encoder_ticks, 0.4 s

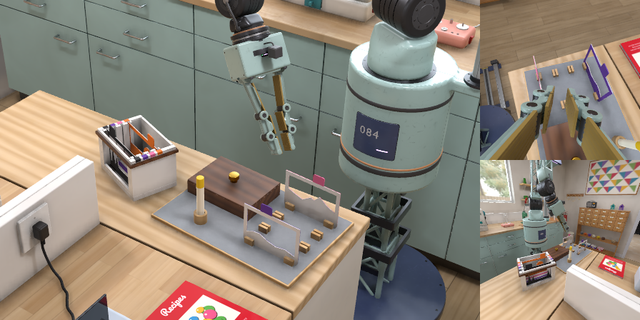R joints 29 28 139 -115 -36 27, 533 -74 209, 21 49 -85, 89 -45 -3, 22. Torso joints 220. Base. Camera 1880 652 1210, -70 -43 -57, -54 84 2
2379,2362,3631,743,1642,2351,22,220,0,0,2048

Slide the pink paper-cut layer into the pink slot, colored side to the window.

2322,2373,3623,677,1607,2276,22,220,0,0,2048
